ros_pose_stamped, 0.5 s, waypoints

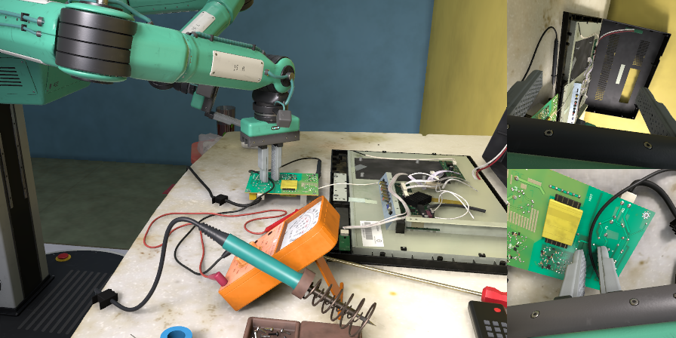R 626 -155 36, 0 1 -100, -84 -55 0, 15. L 548 33 150, 95 4 -31, 31 2 95, 110. Camera 747 -1138 413, -15 93 -35, 99 15 0
right_pose: {position: {x: 0.6261, y: -0.1546, z: 0.0365}, orientation: {x: -0.880, y: 0.475, z: 0.003, w: 0.003}}
right_gripper: {position: 0.0149}
left_pose: {position: {x: 0.5478, y: 0.0328, z: 0.1502}, orientation: {x: 0.559, y: 0.587, z: 0.422, w: 0.408}}
left_gripper: {position: 0.1100}

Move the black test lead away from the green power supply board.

right_pose: {position: {x: 0.6261, y: -0.1544, z: 0.0403}, orientation: {x: -0.880, y: 0.475, z: 0.003, w: 0.003}}
right_gripper: {position: 0.0000}
left_pose: {position: {x: 0.5480, y: 0.0328, z: 0.1500}, orientation: {x: 0.559, y: 0.587, z: 0.421, w: 0.408}}
